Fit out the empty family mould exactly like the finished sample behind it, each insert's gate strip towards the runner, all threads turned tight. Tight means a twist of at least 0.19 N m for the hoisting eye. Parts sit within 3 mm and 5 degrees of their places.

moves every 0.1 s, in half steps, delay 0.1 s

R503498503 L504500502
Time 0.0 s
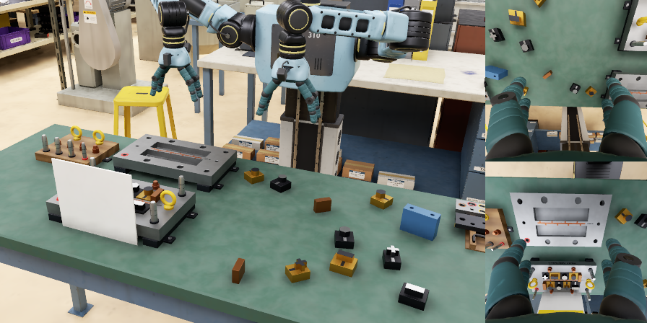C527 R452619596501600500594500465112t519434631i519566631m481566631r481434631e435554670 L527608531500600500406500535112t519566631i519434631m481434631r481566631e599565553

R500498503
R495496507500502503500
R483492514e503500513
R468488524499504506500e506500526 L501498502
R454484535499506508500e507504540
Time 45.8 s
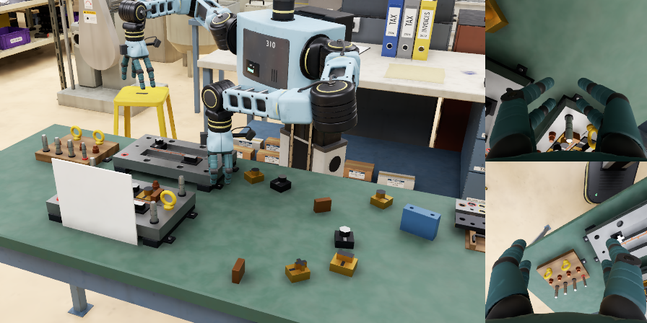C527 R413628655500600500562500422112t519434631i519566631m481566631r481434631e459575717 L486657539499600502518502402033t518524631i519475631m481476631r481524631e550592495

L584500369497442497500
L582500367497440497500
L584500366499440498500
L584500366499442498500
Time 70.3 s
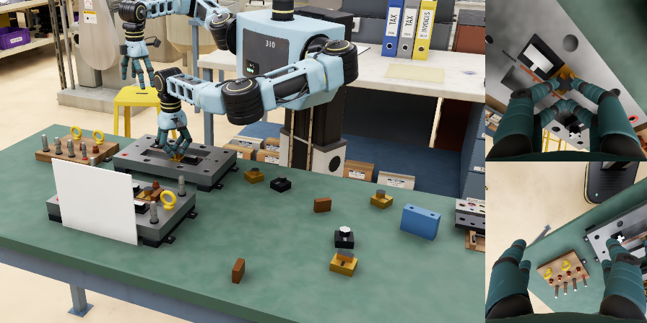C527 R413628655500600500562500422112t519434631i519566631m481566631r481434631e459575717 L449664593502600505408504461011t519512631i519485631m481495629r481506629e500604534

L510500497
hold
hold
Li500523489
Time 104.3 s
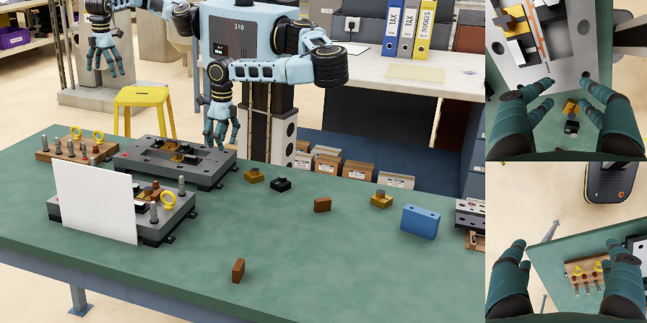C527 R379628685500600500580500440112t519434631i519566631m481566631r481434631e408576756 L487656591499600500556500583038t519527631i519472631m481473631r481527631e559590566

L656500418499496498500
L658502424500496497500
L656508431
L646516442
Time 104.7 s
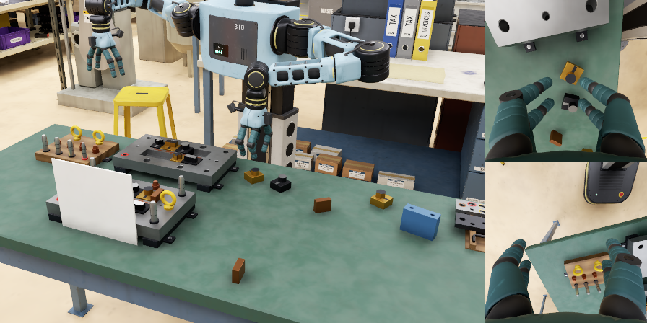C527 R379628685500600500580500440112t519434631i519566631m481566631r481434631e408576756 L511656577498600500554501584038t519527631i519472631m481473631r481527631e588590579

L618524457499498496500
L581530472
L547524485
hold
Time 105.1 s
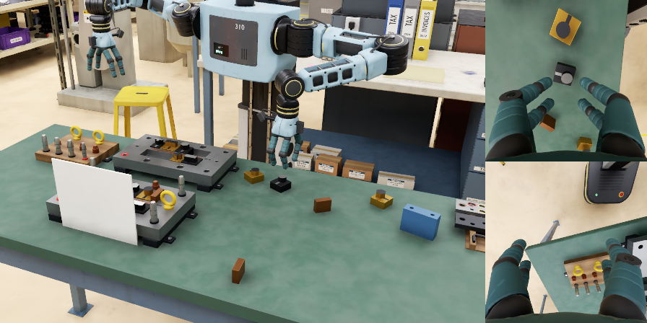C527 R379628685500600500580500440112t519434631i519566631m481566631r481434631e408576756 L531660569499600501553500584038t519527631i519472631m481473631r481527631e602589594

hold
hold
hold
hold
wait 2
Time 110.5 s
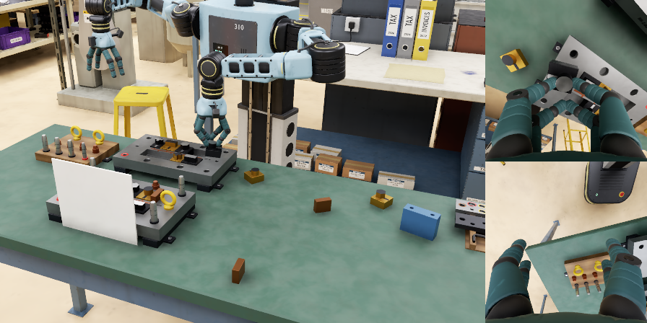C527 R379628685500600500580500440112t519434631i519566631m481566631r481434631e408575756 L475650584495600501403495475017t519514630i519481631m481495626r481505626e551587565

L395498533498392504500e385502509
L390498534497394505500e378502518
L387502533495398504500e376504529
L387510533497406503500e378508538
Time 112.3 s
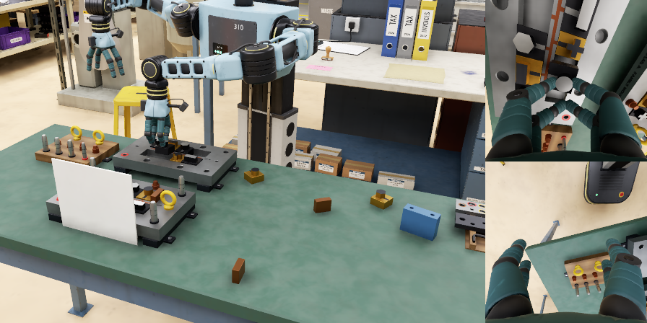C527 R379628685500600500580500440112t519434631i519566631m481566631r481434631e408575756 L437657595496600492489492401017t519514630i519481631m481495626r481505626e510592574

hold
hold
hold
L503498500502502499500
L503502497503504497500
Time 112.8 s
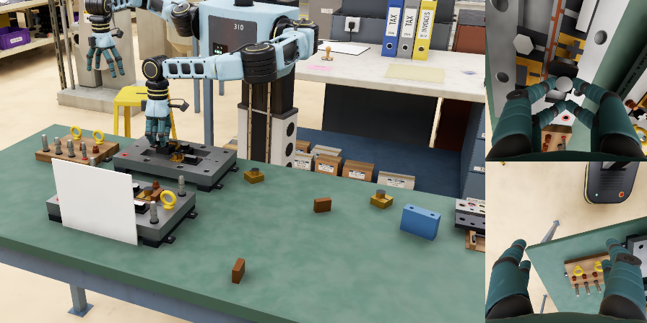C527 R379628685500600500580500440112t519434631i519566631m481566631r481434631e408575756 L437657595496600492489492401017t519514630i519481631m481495626r481505626e511591574

L503508495506504498500
L505510493507504496500
L505510493506504498500
L505508496
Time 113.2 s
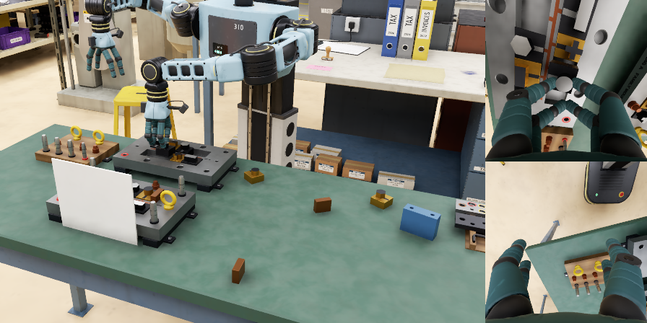C527 R379628685500600500580500440112t519434631i519566631m481566631r481434631e408575756 L437658594498600495487494401017t519514630i519481631m481495626r481505626e511592574

L504506499
L504504502
L503504503502500499500i500538477r500479486
L503504503506500498500
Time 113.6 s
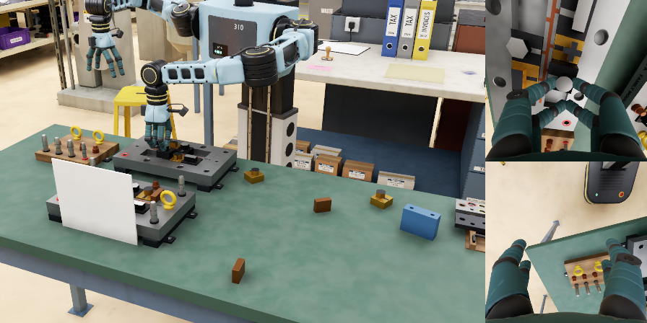C527 R379628685500600500580500440112t519434631i519566631m481566631r481434631e408575756 L437660593498600496485496401017t519514630i519481631m481495626r481505626e511593574

L502506499509500495500
L502508496512500495500
L502510496512500495500
L502510496
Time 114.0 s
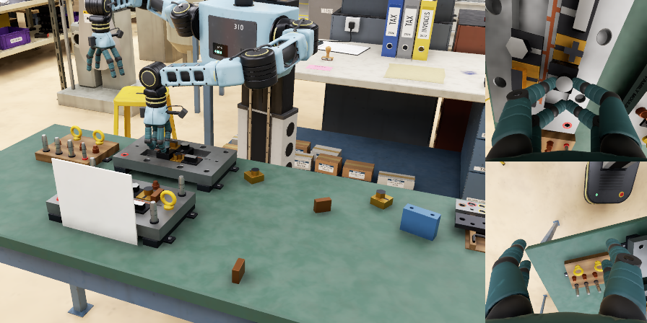C527 R379628685500600500580500440112t519434631i519566631m481566631r481434631e408575756 L437661593500600500485500401017t519514630i519481631m481495626r481505626e511595574

L502510496506500498500
L502510499
L503508500
L504506499
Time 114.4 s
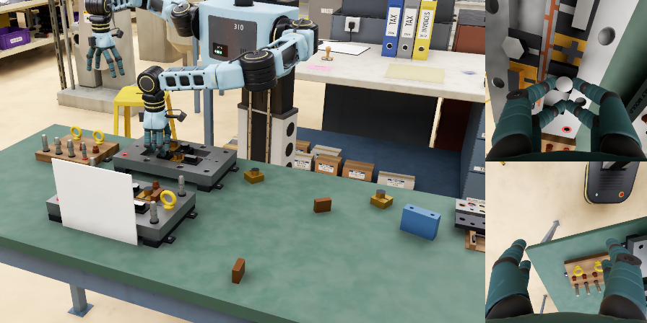C527 R379628685500600500580500440112t519434631i519566631m481566631r481434631e408575756 L437664593502600504485505401017t519514630i519481631m481495626r481505626e510596575

L507504499
L509500498
L509498498
L509498498
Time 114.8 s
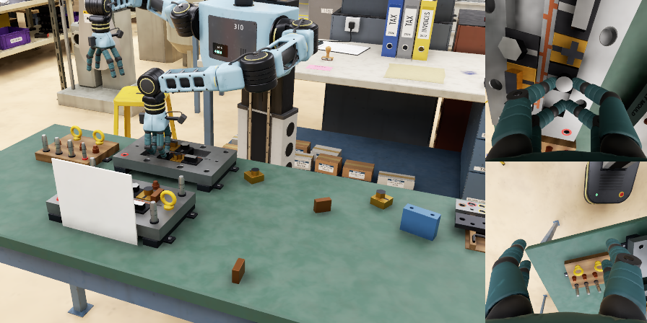C527 R379628685500600500580500440112t519434631i519566631m481566631r481434631e408575756 L437665593502600505485505401017t519514630i519481631m481495626r481505626e511597575

hold
hold
hold
Lt500483492i500532483m500518489r500483489
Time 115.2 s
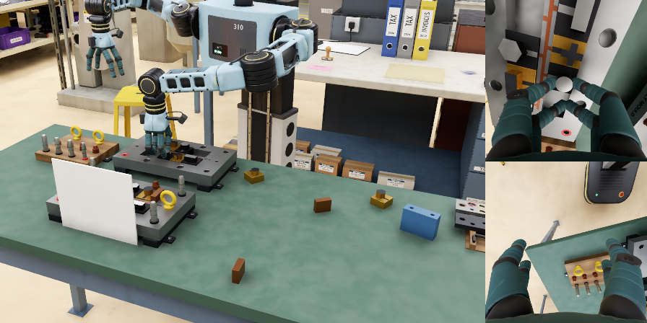C527 R379629685500600500580500440112t519434631i519566631m481566631r481434631e408575756 L438665593502600505485505401017t519514630i519481631m481495626r481505626e511597574

Lt500493497i500513495m500507496r500493496
L506496501t500501500i500499500m500499500r500501500
L506490501t500503500i500497500m500497500r500503500
L507474499t500505500i500496500m500495500r500504500
L516458497500498500500t500512500i500490499m500485502r500514502
L553454492498492501500m500484504r500516504
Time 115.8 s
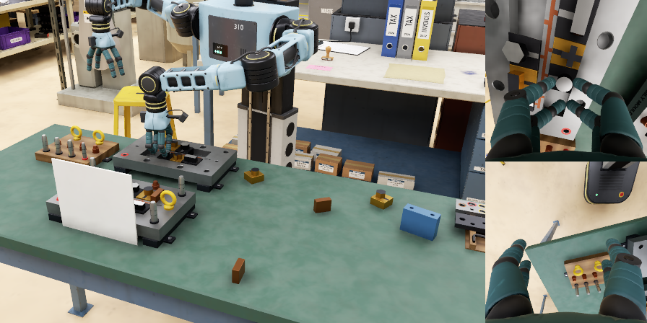C527 R379628685500600500580500440112t519434631i519566631m481566631r481434631e408575756 L438663592502600505485505401025t518518630i519477631m481491627r481509627e512596574

L597460482498486501500t500507501i500496500m500485504r500515504
L637474475497478500500i500501500r500510502
L660486471497472500500m500494501r500506501
L669494472499468498500
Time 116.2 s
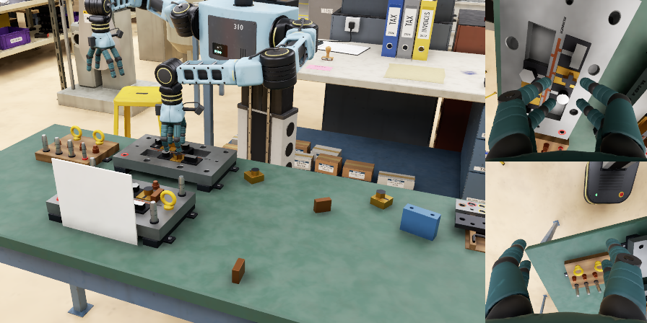C527 R379629685500600500580500440112t519434631i519566631m481566631r481434631e408575756 L453657589500600503493503400040t518527631i519471631m481475631r481525631e523593568

L672498472499464498500
L670500474497464497500
L669502472497464497500
L665506473497468497500
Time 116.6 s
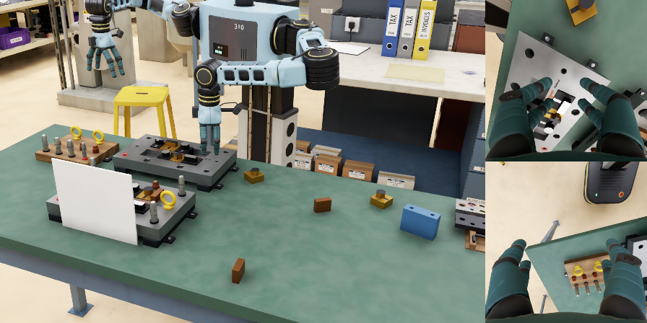C527 R379628685500600500580500440112t519434631i519566631m481566631r481434631e408575756 L479656585499600501512501401039t518527631i519472631m481473631r481527631e550592565

L654514476499472498500
L622524482499480498500
L586530488500486497500
L549524493
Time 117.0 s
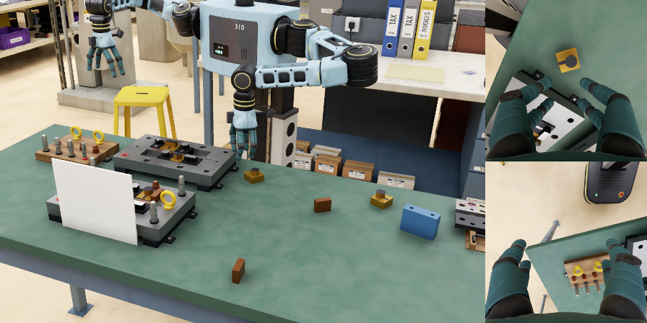C527 R380628685500600500580500440112t519434631i519566631m481566631r481434631e408575756 L502659581498600500527500404039t518527631i519472631m481473631r481527631e576592572

hold
hold
hold
hold
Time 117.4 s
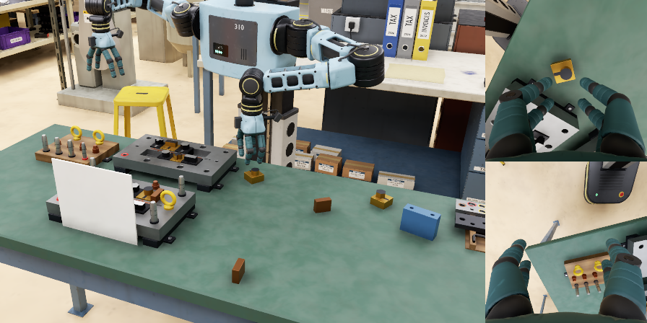C527 R379628685500600500580500440112t519434631i519566631m481566631r481434631e408576756 L506661580500600500529500404039t518527631i519472631m481473631r481527631e581592574

hold
L501500502
L498500501
L498502501
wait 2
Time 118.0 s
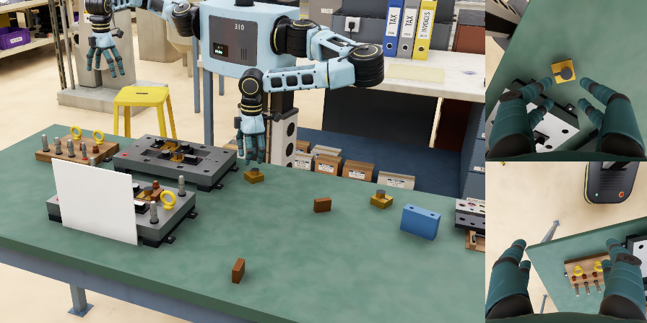C527 R379628685500600500580500440112t519434631i519566631m481566631r481434631e408576756 L506661580500600500529500404039t518527631i519472631m481473631r481527631e581592574

hold
L501514502
L500532500e491502495
L498550501497500500500
L499558498
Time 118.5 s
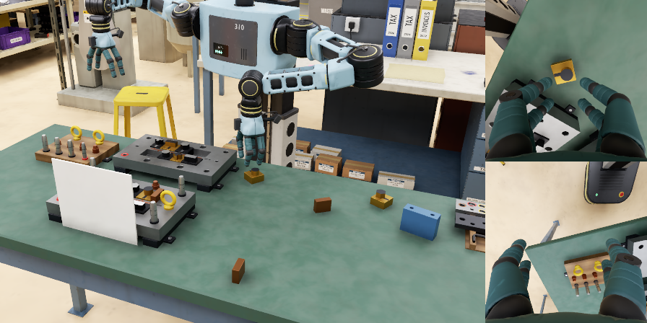C527 R379628685500600500580500440112t519434631i519566631m481566631r481434631e408575756 L506663580500600500529500404039t518527631i519472631m481473631r481527631e580593574

L500554500
L500542500
L501524502
hold
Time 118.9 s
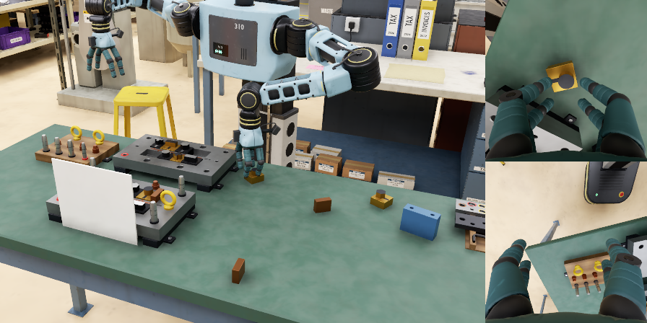C527 R379628685500600500580500440112t519434631i519566631m481566631r481434631e408575756 L505672580500600499529499404039t518527631i519472631m481473631r481527631e578595573

hold
hold
L503500500
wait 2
Lt500494500i500506500m500506500r500495500
Lt500488500i500512500m500512500r500489500
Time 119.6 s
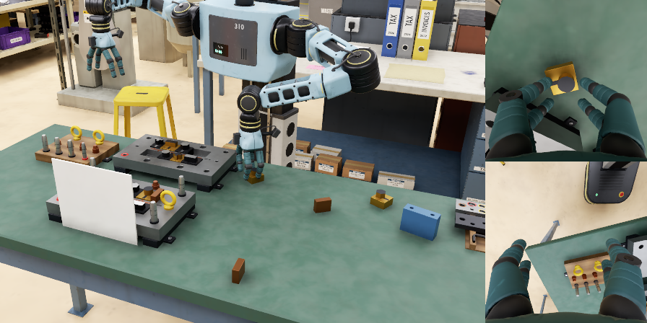C527 R379628685500600500580500440112t519434631i519566631m481566631r481434631e408575756 L505673580500600499529499404039t518527631i519472631m481473631r481527631e577595573

Lt500488500i500499500m500512500r500489500
Li500498500m500511500r500489500
Lt500495498i500511497m500506498r500494498
Lt500497497i500516496m500504497r500496497
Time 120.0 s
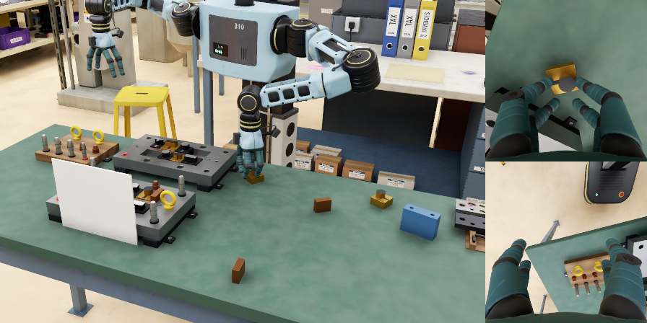C527 R379628685500600500580500440112t519434631i519566631m481566631r481434631e408575756 L505673579500600499529499404029t518518632i519473631m481484631r481516631e578595573

Lt500492497i500522495m500509496r500492496
Lt500492498i500516497m500504499r500496499
hold
L502496499t500493498i500510498m500501500r500499500
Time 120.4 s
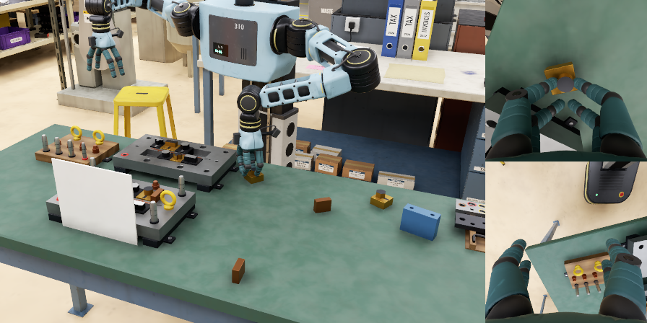C527 R379628685500600500580500440112t519434631i519566631m481566631r481434631e408575756 L505673580500600499529499404019t518517631i519481630m481492628r481509628e577595573

L501494502500502500500t500492498i500512497m500503499r500497499
L501482502500512500500t500491497i500513495m500504498r500496498
L501470502500528500500t500490497i500516495m500505498r500495498
L497454503500556500500t500489496i500517494m500506498r500494498
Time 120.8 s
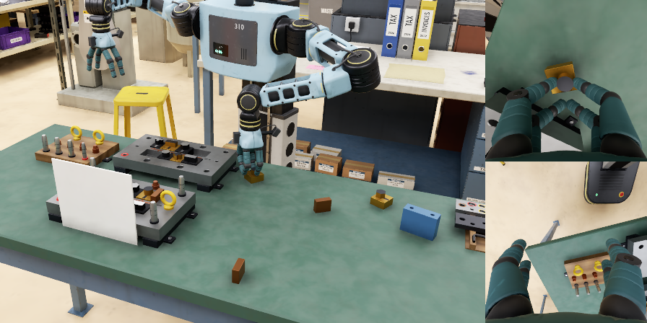C527 R379628685500600500580500440112t519434631i519566631m481566631r481434631e408575756 L505672579500600499526499403019t518516631i519481631m481493628r481507627e578595573

L494442505498582501500t500488496i500519493m500507497r500493498
L489434509497604500500t500488495i500520492m500507496r500493497
L486436511497618500500t500487495i500521491m500508496r500492496
L480442514497624500500t500486494i500523490m500509495r500491495e484476490
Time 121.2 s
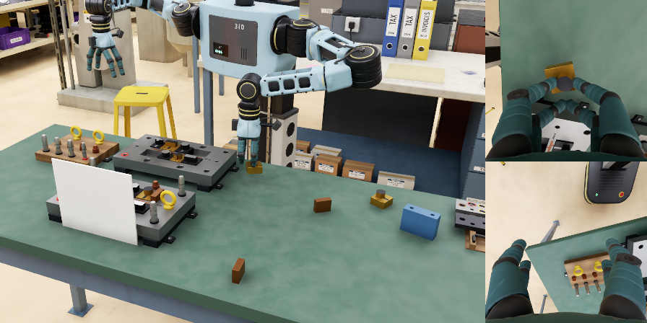C527 R379628685500600500580500440112t519434631i519566631m481566631r481434631e408575756 L504663580499600498482498402018t518515631i519481631m481494627r481506628e579593573

L476448515497628500500i500524489m500510494r500490494
L471456519498630501500t500485494i500525489m500512494r500489494
L468462521498630501500t500484494i500526488r500488494
L467470522498632501500t500483493i500528487m500513493r500487493
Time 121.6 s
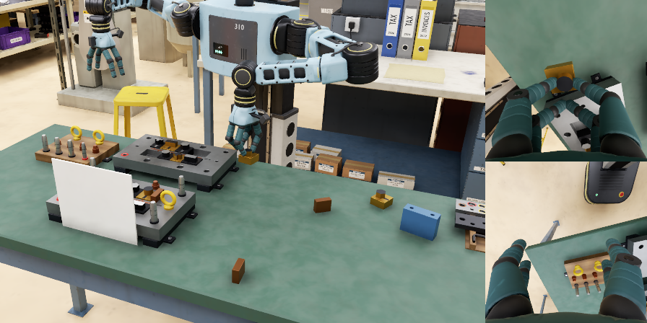C527 R379628685500600500580500440112t519434631i519566631m481566631r481434631e408575756 L500656583498600498422497437018t518515631i519481631m481495627r481506627e576589572

L464476522497632503500i500529486m500515492r500486492
L462482523498632504500t500482492i500530485m500516491r500485492e462492482
L461484525500630503500t500481491i500531484m500517490r500484491e462490485
L461490525500630503500i500532484r500483490e456490484
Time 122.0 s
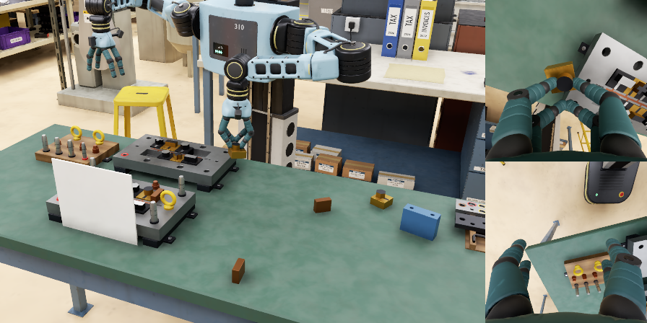C527 R379628685500600500580500440112t519434631i519566631m481566631r481434631e408575756 L494652586496600500400496505017t518515631i519481631m481495627r481506627e571588569

L459492526500630503500t500480490i500533482m500518489r500482489e453492484
L459496526501632504500t500479490i500534481m500519488r500481488e447498486
L458496527501632504500e447500486
L456498526503630503500e443500487
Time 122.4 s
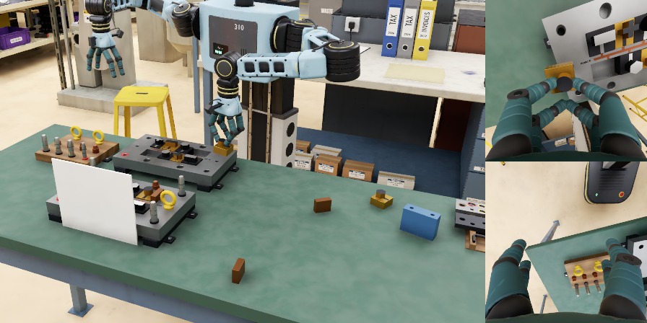C527 R379628685500600500580500440112t519434631i519566631m481566631r481434631e408576756 L487652590496600503429494570017t518514631i519481631m481495627r481506627e563587567

L455500527503630503500e439500488
L453504528503630503500e433500491
L450506531503628503500e427502493
L450512531503622503500e422504497
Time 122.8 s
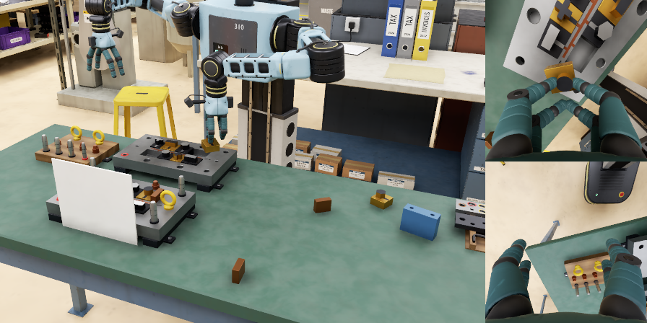C527 R379628685500600500580500440112t519434631i519566631m481566631r481434631e408575756 L479652594499600507493492599017t518514631i519481631m481495627r481506627e553587565

L452518529503612503500
L464522522503590503500
L476524515501566502500
L489516509501538502500
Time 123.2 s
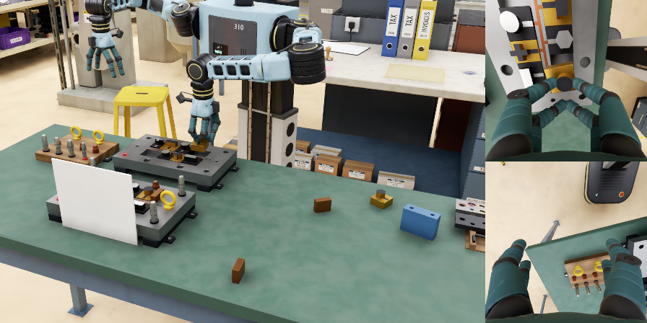C527 R379629685500600500580500440112t519434631i519566631m481566631r481434631e408575756 L472655599503600509550491586017t518514631i519481631m481495627r481506627e541588565

hold
L501500502500506503500
L503498500500502503500
hold
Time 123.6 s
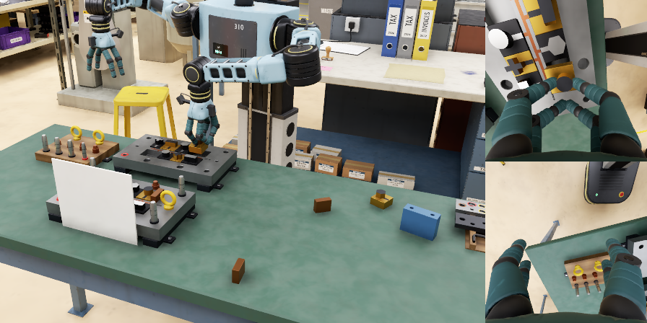C527 R379628685500600500580500440112t519434631i519566631m481566631r481434631e408575756 L471657599504600508560491580017t518514631i519481631m481495627r481506627e538590565

hold
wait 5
L504498502498498501500
L501502504494496502500
L499506506491492502500
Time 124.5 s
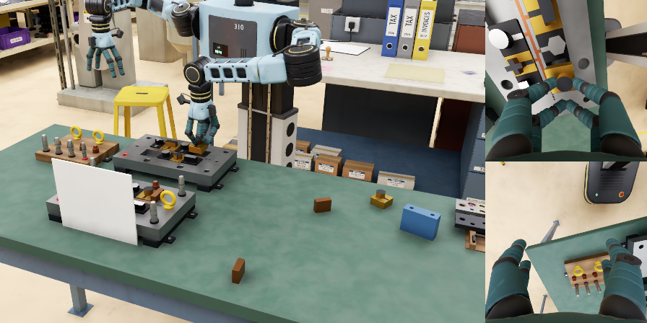C527 R379628685500600500580500440112t519434631i519566631m481566631r481434631e408575756 L471657599503600508559492580017t518514631i519481631m481495627r481506627e538590565

L498508507490492503500
L499508506
L503508503496498501500
L503504500t500480491i500535480
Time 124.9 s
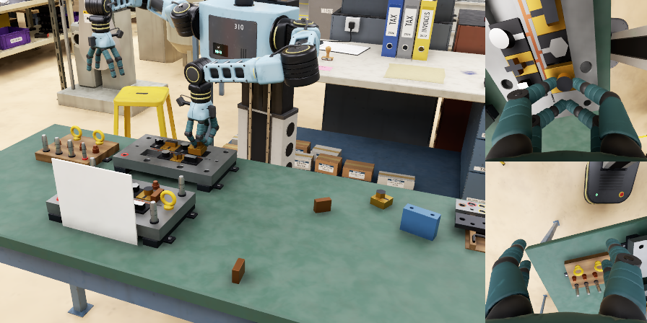C527 R379628685500600500580500440112t519434631i519566631m481566631r481434631e408575756 L470659600502600503557496582017t518514631i519481631m481495627r481506627e536590565

L503504497498500501500
L503504500495500504500
L503506503493500504500
L505508506488500505500
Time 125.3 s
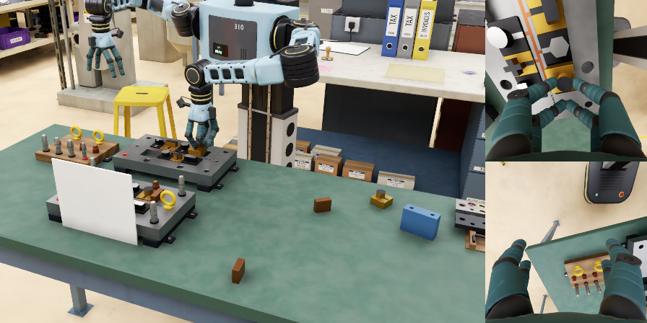C527 R379628685500600500580500440112t519434631i519566631m481566631r481434631e408575756 L470661600501600501557498582017t518514631i519481631m481495627r481506627e536590565

L505508506488500505500
L505510506491500505500
L504510505
L504510502497500503500
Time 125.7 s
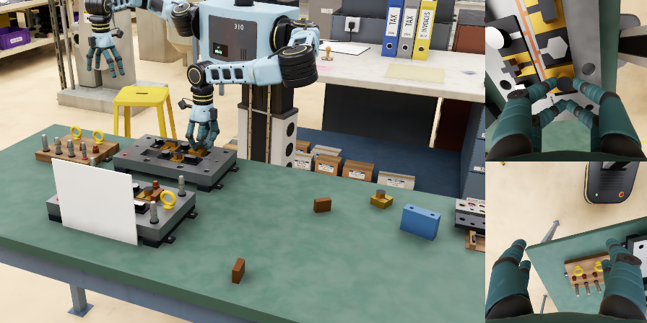C527 R379628685500600500580500440112t519434631i519566631m481566631r481434631e408575756 L470662601499600496557504582017t518514631i519481631m481495627r481506627e535591565

L504510502
L501506502
L500504503
L497500503
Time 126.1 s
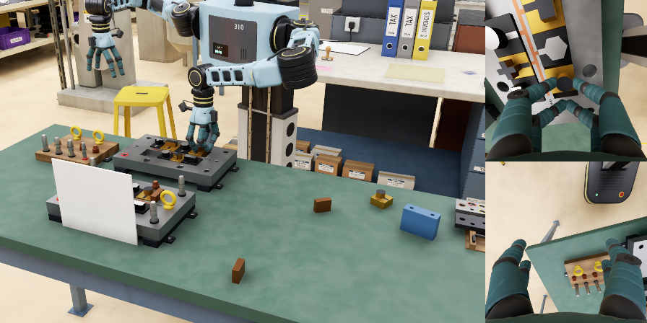C527 R379628685500600500580500440112t519434631i519566631m481566631r481434631e408575756 L470664601499600495557505582017t518514631i519481631m481495627r481506627e535591565

L497498503
L498498504
L500498503
hold
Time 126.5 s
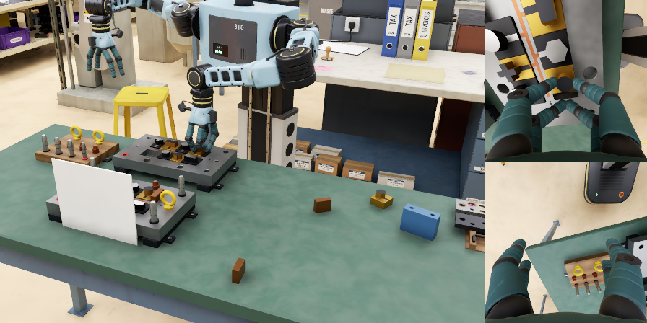C527 R379628685500600500580500440112t519434631i519566631m481566631r481434631e408575756 L470664601499600495556505582017t518514631i519481631m481495627r481506627e534592565

hold
L501496502t500483493i500530484m500516490r500484491
L501498502t500493497i500513495m500507496r500493496
L501496502t500501500i500499500m500499500r500501500
L501490502t500503500i500497500m500497500r500503500
L507476499500498500500t500504500i500496500m500496500r500504500
L516464492500494500500t500512500i500489500m500484502r500515502
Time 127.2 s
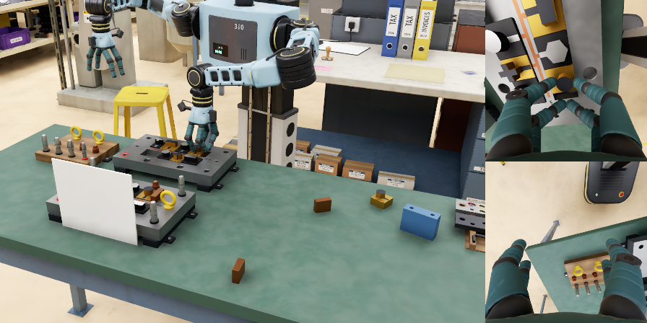C527 R379628685500600500580500440112t519434631i519566631m481566631r481434631e408575756 L469664601499600495557505582022t518517631i519479631m481493627r481508627e534592565

L550466472500486500500m500483503r500516503
L586476450500474500500t500507500i500496500m500485503r500515503
L616486433500462500500m500490502r500509502
L632494427502454499500r500506501e659492514
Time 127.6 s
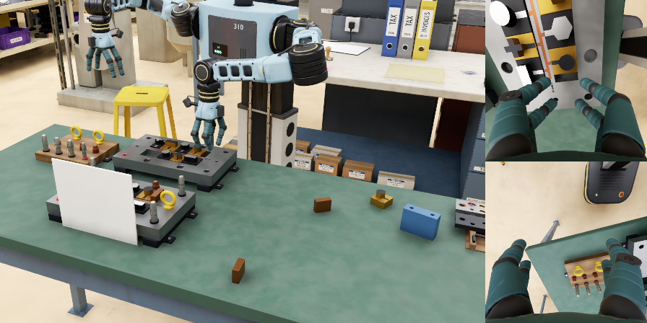C527 R379629685500600500580500440112t519434631i519566631m481566631r481434631e408575756 L477659596499600495549505587041t518528631i519470632m481477630r481523630e542589564

L638498428502448499500e663494531
L639500432502442499500e662496548
L638500435502438499500
L638500438502434499500m500499500
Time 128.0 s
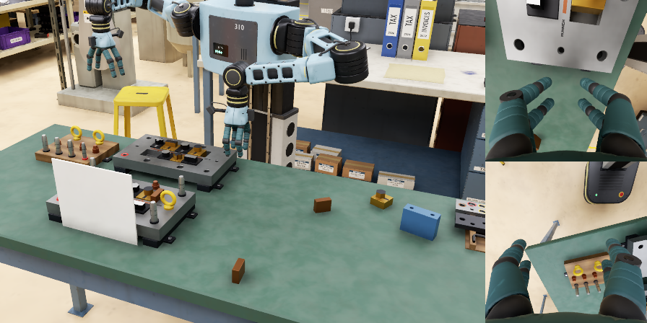C527 R379628685500600500580500440112t519434631i519566631m481566631r481434631e408575756 L498658584500600496522504597040t518528631i519472632m481473631r481527631e568588568

L638500441502432499500
L638500444502430499500
L639500448502430499500
L640500449502430499500
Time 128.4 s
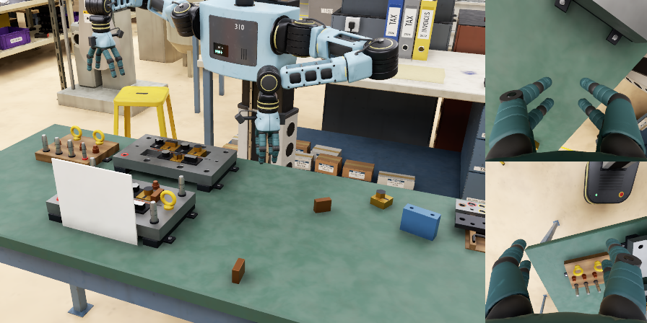C527 R379628685500600500580500440112t519434631i519566631m481566631r481434631e408575756 L520658575500600497485503599040t518528631i519472632m481472631r481527631e592589582

L641500454502430499500
L642500455502430499500e565512617
L643500457502430499500
L645500458500430500500
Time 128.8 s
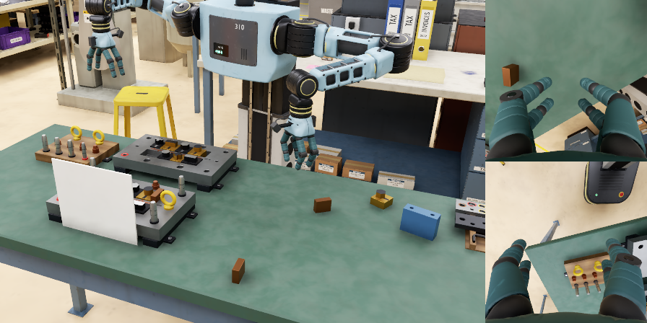C527 R379628685500600500580500440112t519434631i519566631m481566631r481434631e408576756 L542658567501600499449501586040t518528631i519472632m481472631r481527631e606590601

L647502462500432500500
L650502465500436500500e523506587
L652500468500438500500e514508574
L654500469500442500500e510508562
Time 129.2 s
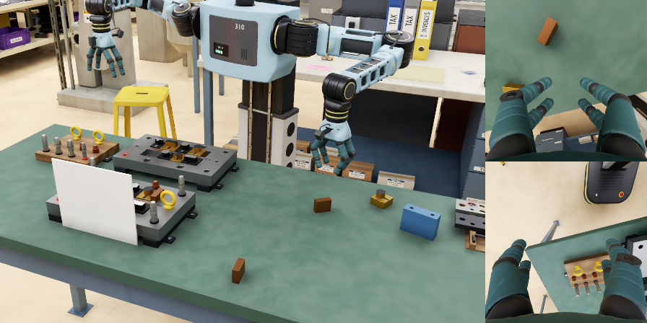C527 R379628685500600500580500440112t519434631i519566631m481566631r481434631e408575756 L565658560500600500422500562040t518528631i519472632m481472631r481527631e612591617

L652502473502448499500e508506553
L644506477500456497500e504504536
L617512484499466498500
L585518490499476498500
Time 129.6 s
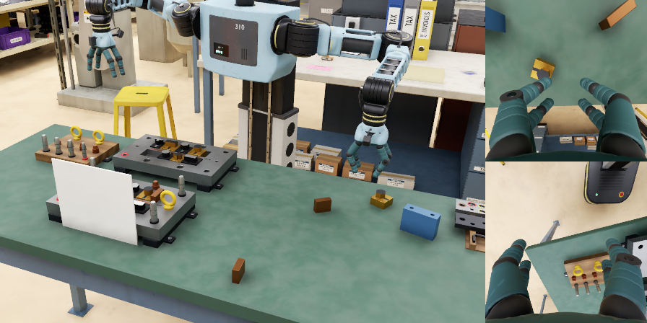C527 R379628685500600500580500440112t519434631i519566631m481566631r481434631e408576756 L588659556499600500408499538040t518528631i519472632m481472631r481527631e614593626

L550516495
hold
hold
hold
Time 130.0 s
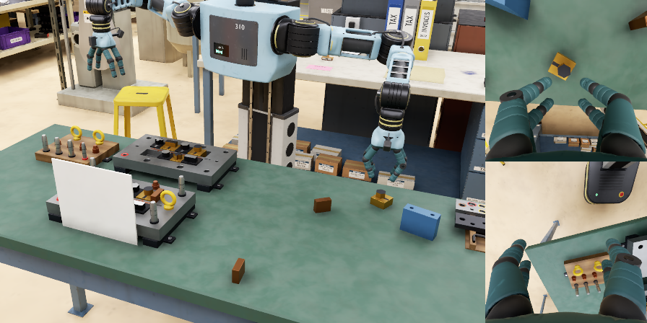C527 R380628685500600500580500440112t519434631i519566631m481566631r481434631e408576756 L596661555499600500405499531040t518528631i519472632m481472631r481527631e614593628

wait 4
L497500500
hold
hold
hold
L502514499
